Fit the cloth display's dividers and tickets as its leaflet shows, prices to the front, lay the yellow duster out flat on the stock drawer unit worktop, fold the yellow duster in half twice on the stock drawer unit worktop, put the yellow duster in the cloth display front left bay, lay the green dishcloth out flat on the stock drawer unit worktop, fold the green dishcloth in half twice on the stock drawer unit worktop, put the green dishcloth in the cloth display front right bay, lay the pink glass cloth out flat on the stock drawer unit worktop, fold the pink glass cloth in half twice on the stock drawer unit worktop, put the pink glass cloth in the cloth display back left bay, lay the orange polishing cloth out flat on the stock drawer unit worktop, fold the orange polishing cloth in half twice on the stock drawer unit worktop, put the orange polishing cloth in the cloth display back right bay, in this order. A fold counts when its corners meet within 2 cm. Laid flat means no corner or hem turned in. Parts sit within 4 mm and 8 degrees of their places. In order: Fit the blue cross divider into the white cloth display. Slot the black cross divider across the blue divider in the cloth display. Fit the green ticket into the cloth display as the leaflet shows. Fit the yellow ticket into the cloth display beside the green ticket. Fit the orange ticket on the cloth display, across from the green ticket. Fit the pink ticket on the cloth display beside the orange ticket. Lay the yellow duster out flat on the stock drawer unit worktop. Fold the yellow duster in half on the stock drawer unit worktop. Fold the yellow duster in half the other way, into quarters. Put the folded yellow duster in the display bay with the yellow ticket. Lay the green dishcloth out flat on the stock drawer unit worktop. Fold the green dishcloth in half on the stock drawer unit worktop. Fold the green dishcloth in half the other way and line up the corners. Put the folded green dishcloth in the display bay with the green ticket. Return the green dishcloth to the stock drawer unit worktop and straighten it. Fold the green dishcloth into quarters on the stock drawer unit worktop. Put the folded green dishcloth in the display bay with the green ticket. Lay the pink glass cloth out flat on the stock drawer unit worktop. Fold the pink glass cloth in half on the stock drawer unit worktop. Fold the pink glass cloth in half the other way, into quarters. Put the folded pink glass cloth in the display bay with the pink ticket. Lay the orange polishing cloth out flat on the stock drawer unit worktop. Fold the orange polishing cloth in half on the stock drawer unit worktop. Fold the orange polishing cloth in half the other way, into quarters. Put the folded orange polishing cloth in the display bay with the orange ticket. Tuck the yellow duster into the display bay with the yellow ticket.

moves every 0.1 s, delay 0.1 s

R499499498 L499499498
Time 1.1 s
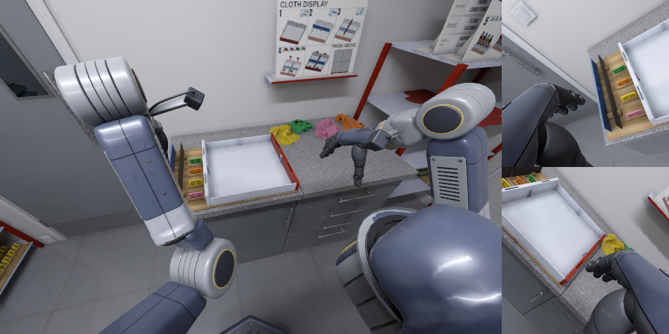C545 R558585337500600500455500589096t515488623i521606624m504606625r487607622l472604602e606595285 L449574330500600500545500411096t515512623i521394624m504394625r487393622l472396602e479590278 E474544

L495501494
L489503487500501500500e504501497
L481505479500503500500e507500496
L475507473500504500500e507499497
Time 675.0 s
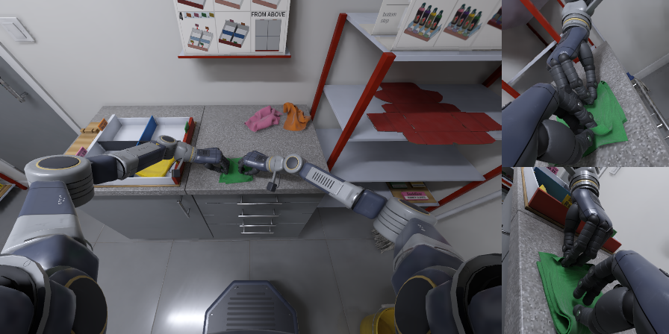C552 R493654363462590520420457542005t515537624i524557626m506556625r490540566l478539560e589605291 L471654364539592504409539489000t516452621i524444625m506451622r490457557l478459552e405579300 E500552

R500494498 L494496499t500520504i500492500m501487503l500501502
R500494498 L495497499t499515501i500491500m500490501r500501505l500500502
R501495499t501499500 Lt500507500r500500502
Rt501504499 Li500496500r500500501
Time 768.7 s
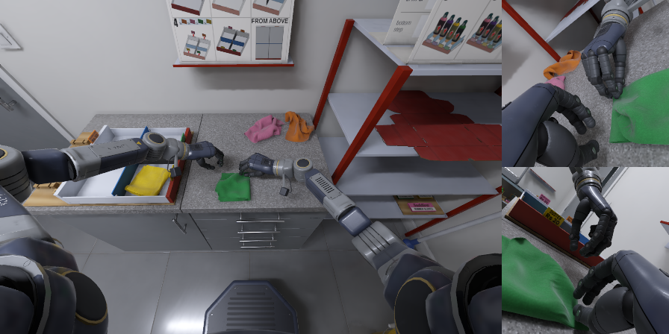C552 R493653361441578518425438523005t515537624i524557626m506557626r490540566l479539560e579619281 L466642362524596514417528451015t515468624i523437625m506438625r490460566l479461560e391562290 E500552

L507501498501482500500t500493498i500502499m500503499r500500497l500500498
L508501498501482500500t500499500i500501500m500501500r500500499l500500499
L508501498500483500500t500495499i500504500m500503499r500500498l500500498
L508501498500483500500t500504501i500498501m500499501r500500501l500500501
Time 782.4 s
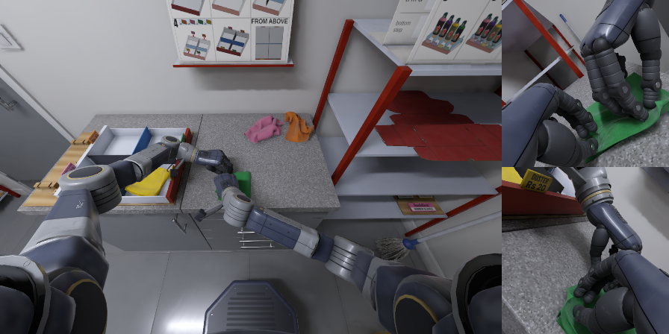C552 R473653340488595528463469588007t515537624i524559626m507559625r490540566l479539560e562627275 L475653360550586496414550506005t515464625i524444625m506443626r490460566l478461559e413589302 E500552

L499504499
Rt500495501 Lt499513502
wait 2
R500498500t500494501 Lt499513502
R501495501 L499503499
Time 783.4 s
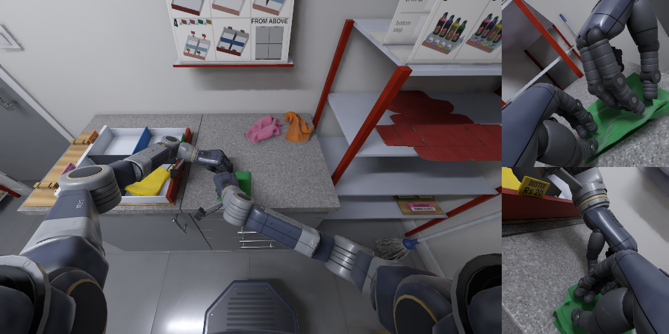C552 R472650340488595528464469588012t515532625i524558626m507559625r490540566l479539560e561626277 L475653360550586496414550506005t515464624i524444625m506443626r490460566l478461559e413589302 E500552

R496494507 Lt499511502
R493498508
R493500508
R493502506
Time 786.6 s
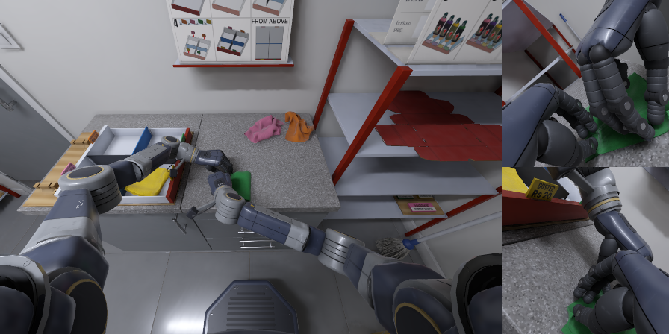C552 R467654341488595528464469588006t515537624i524558626m507559625r490540566l479539560e557625279 L475654360550586496414550506004t515463624i524444625m506443626r490460566l478461559e413589301 E500552

R500501494t500497500
R500501493
R499500493t500496501 L500504499
R499501494
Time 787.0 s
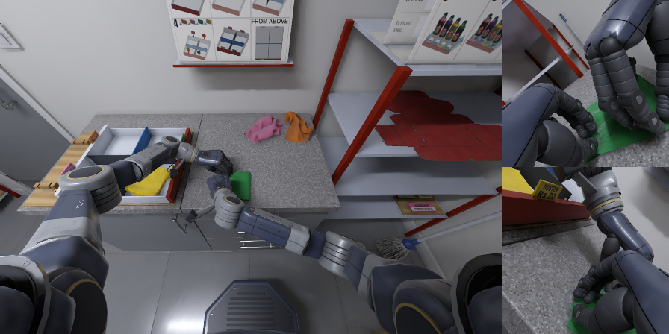C552 R467654339488595528464469588007t515537623i524558626m507559625r490540566l479539560e557626278 L475654360550586496414550506005t515463624i524444625m506443626r490460566l478461559e413589302 E500552

R500501494t500496501
R500501493
R500501494
Rt500494502
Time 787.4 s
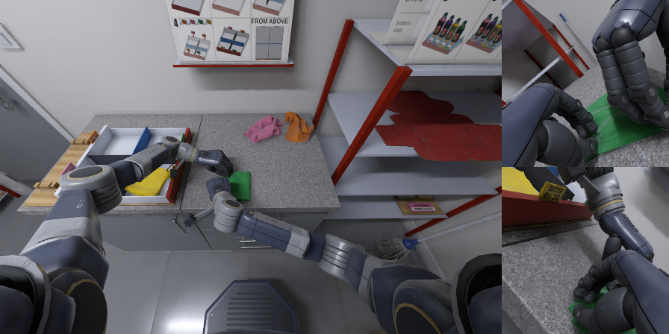C552 R466654336488595528464469588007t515537623i524558626m507559625r490540566l479539560e557627276 L475654360550586496414550506004t515463624i524444625m506443626r490460566l478461559e413589302 E500552

hold
hold
Rt501493502
R501498499 L500501499
R501493499500499500500 L499495498
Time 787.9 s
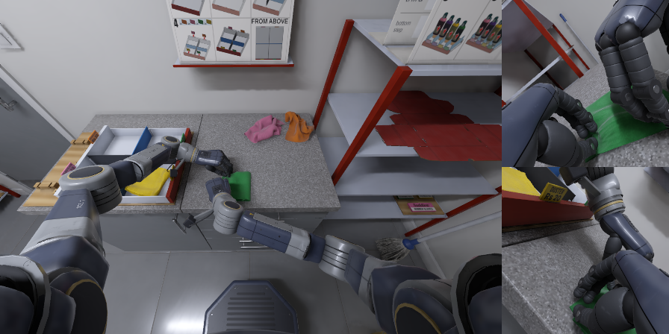C552 R466654336488595528464469588008t515535624i524558626m507559625r490540566l479539560e557627276 L475653360550586496414550506005t515464624i524444625m506443626r490460566l478461559e413589302 E500552

R501487500500498500500t501494502 L499488498501500501500t499510502
R502481500500498500500t500501500 L499481498t500506502
R506480500500496501500t499504499 L498480497500499501500t500497500
R513484500501492500500 L494483496500495502500t501492499
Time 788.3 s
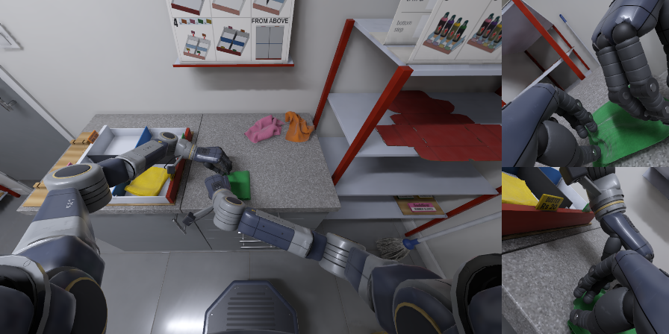C552 R467647336487595528460469586012t515532625i524558626m507559625r490540566l479539560e559626277 L474647359549587497413549506014t514472626i524444625m506443626r490460566l478461559e408585300 E500552

R519489499501489500500t500503499 L490488495500492502500t501492498i500499500m500499500
R522491500500487501500e524502489 L488490494500490502500
R522492500500487501500e525500491 L487492493500489503500i500499500m500499500
R523492500501487500500e525497493 L486492494500489503500i500499500
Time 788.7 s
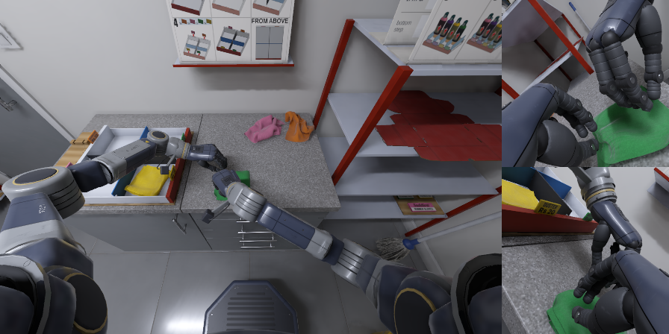C552 R476643336481595526445468578009t515535625i524558626m507559625r490540566l479539560e568627272 L468643358545589503411545493007t515464625i524443625m506442626r490460566l478461559e396580292 E500552

R522493500501487501500 L487493493500489503500
R521494501501488501500 L490495489500487503500
R519496502501488501500 L493497485500486502500
R517497502501488501500 L495499482499485502500
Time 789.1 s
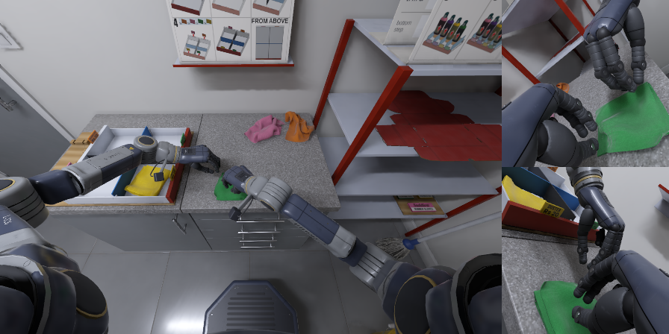C552 R483640336476594524434466567009t515535625i524558626m507559625r490540566l479539560e577625270 L464641355541591510412542478007t515464624i524442625m506442626r490460566l478461559e389577284 E500552

R516498503500489501500 L496499482499485502500
R516499504500489501500 L496499482499485502500
R516499504501489502500 L496499482499485502500
R517498503501489502500 L496499481500484502500
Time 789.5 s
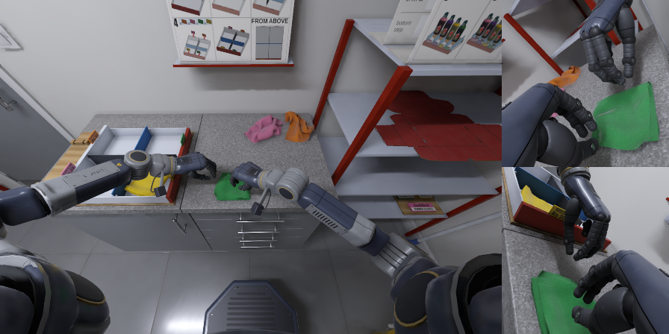C552 R491640339470593520423464552009t515535625i524558626m507559625r490540566l479539560e591616274 L461641346534592518419539455007t515464624i524442625m506442626r490460566l478461559e380572271 E500552

R515498502500490501500 L497499483500486502500
R511499502500493501500 L498499488499490501500
R506499501500496501500e509488506 L498499493499494501500
hold
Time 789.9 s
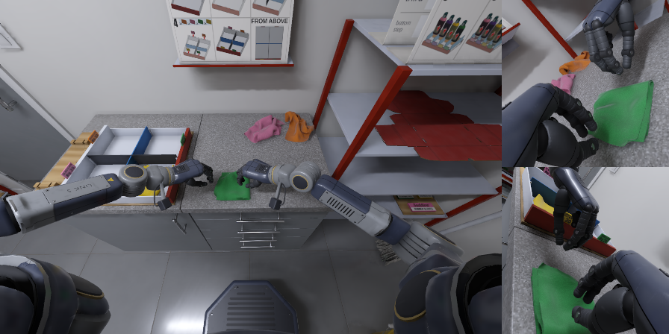C552 R495639340467593517418462543009t515535625i524558626m507559625r490540566l479539560e598608278 L460641342529593523427537442007t515464624i524442625m506442626r490460566l478461559e378567266 E500552

R501500499
L501500499
hold
L502500498501502499500t500502500i500498500m500498500
L503502497501505499500
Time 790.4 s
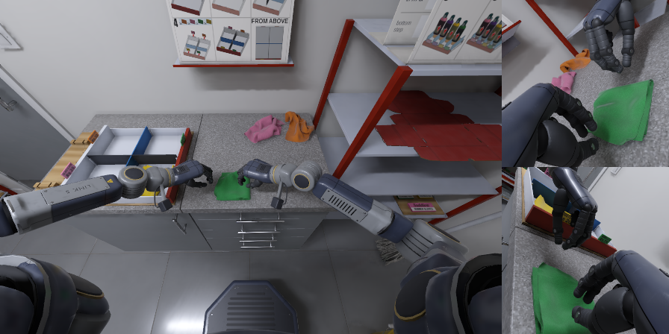C552 R495639340467593517418463543009t515535625i524558626m507559625r490540566l479539560e599608278 L460641341529593523427537442007t515464624i524442625m506442626r490460566l478461559e378568266 E500552

L503505495501508499500t500505500i500496500m500495500
L504507494501511498500
L505508493501513497500t500506500i500495500m500495500
L506508492502513497500i500496500
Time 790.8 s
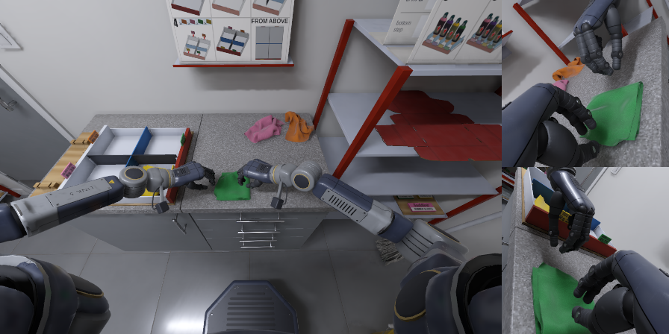C552 R495639340467593517418463543009t515535625i524558626m507559625r490540566l479539560e599608278 L461643340533592520422539451015t515468624i524438625m506438625r490460566l478461559e378573265 E500552

L506509492502512498500t500504500i500495500m500496500
L506509494501511498500i500497500
L505511495500510498500
L505513495500508499500
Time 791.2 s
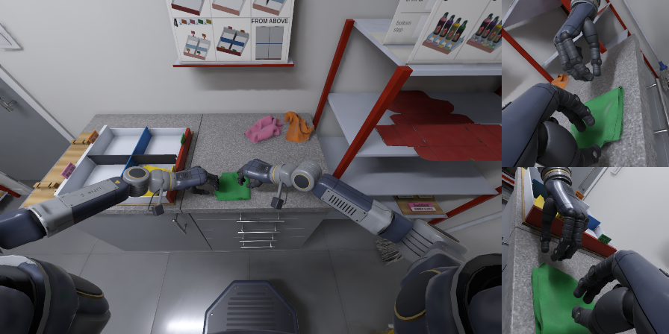C552 R495639340467593517418463543009t515535625i524558626m507559625r490540566l479539560e599608278 L464647337541590515415543469025t515473624i524433625m507433625r490460566l478461559e381582266 E500552

L504512496501505499500
L503510497500504499500
L501506498
hold
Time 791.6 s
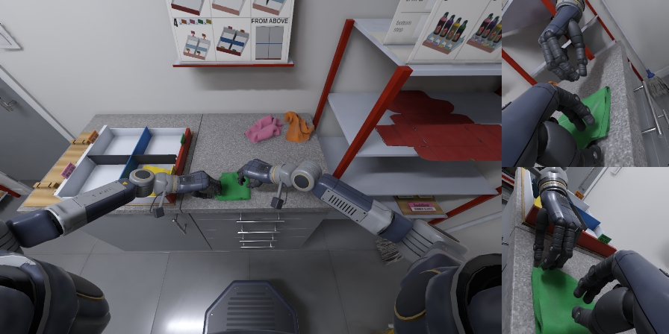C552 R495639340467593517418463543009t515535625i524558626m507559625r490540566l479539560e599608278 L465653335543589512414545476026t515473624i524433625m507433626r490460566l478461559e383586268 E500552

hold
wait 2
L501500500t500499500m500501500
Lt500494499i500502499m500503499r500500499
L501500500t500496500i500503500m500504500r500499500
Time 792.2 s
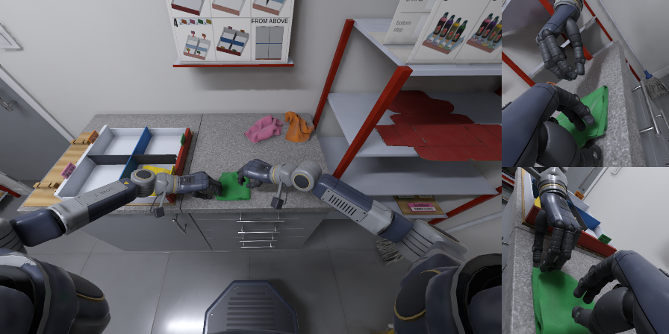C552 R495639340467593517418463543009t515535625i524558626m507559625r490540566l479539560e599608278 L465653335543589512414545476025t515473624i524433625m506433625r490460566l478461559e383586268 E500552

L501500500t500497500i500501500m500501500r500500499
Lt500493499i500503500m500503499r500500498l500500499
L501500500t500497500i500504500m500504500r500500501l501500500
Li500504500r500500501
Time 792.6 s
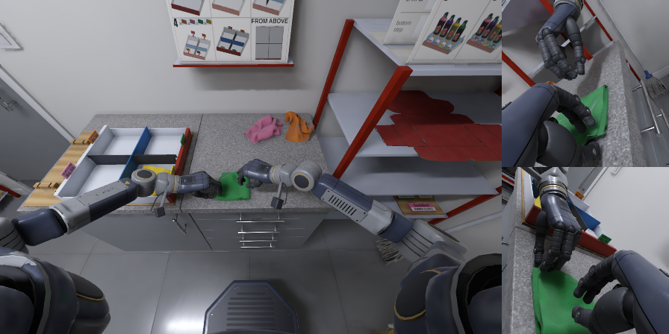C552 R495639340467593517418463543009t515535625i524558626m507559625r490540566l479539560e599608278 L466653336543589512414545476017t515468624i524435625m506436625r490460565l478461559e383586268 E500552

Lt500502500i500499500m500499500l500500501
Lt500494498i500503499m500502499r500500499l500500499
Lt500498500i500503500m500504500r500500501l500500501
Lm500504501r500500501
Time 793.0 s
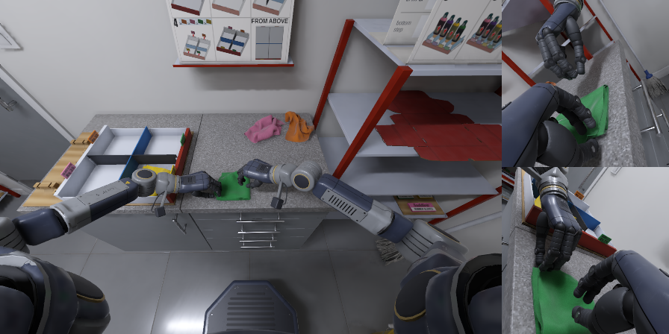C552 R495639340467593517418463543009t515535625i524558626m507559625r490540566l479539560e599608278 L466653336543589512414545476009t515464623i524439625m506439625r490460565l479461559e383586268 E500552

Li500503501r500500501l500500501
Lt500497499i500501499m500502499r500500499l500500499
Lt500499501i500503500m500504500l500500499
Lt500497501i500505500m500505500
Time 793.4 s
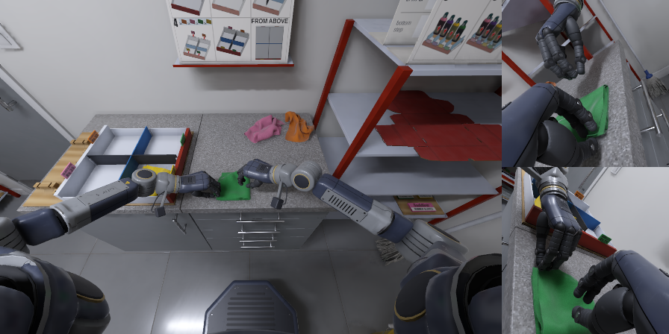C552 R495639340467593517418463543009t515535625i524558626m507559625r490540566l479539560e599608278 L466653336543589512414545476004t515462624i524442625m507444625r490460566l479461559e383586268 E500552

Lt500498501i500503501m500505501
Lt500495500i500505500m500506500r500500501
Lt500494500i500506500m500506500
Lt500493499i500506499
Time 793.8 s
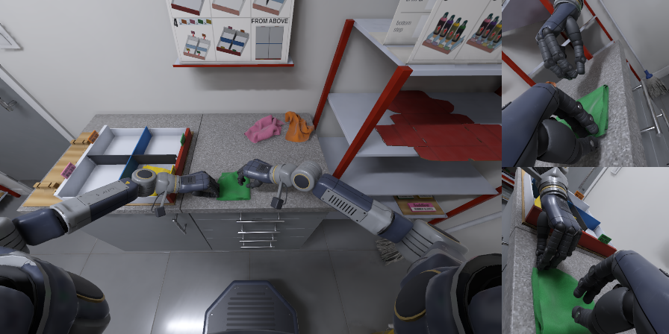C552 R495639340467593517418463543009t515535625i524558626m507559625r490540566l479539560e599608278 L466653336543589512414545476000t515461625i524447626m507449626r490460566l479461559e383586268 E500552

Lt500493499i500506499
Lt500493497i499502499m499506497r500500499
Lt501487495i498505498m499509495r500500497l500500498
Lt502480492i497507497m498512493
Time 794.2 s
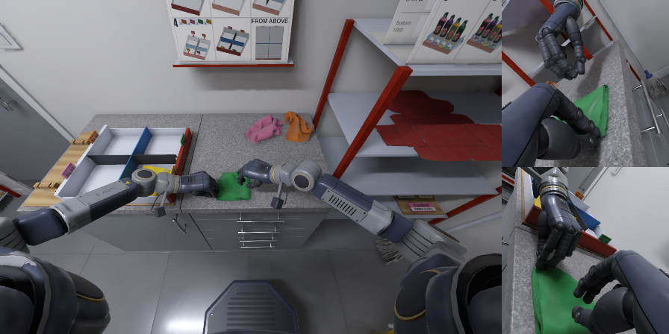C552 R495639340467593517418463543009t515535625i524558626m507559625r490540566l479539560e599608278 L466653336543589512414545476000t515460625i523453625m507451627r490460565l479461559e383586268 E500552

Lt502478492i498507497r500500497l501500497
Lr500500497
Lr500500497l501499498
Lr500500497l500500498
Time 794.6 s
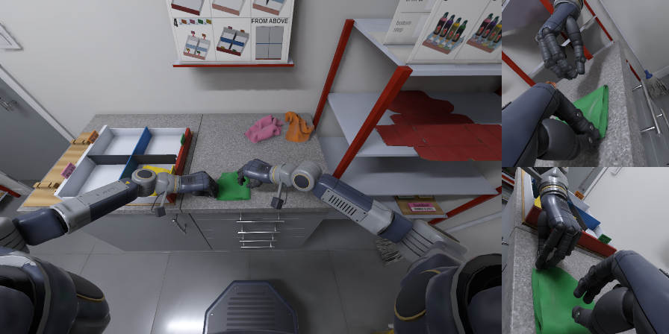C552 R495639340467593517418463543009t515535625i524558626m507559625r490540566l479539560e599608278 L466653336543589512414545476000t514458625i523454624m507451626r490460561l479460556e383586268 E500552

Lr500500497l500500498
Lt503481492i498504498m498510494l500500498
Lt502488496i499499500m499504497r500500501l500500501
L500498500t502497498i501494501m500499498r500500504l500501504
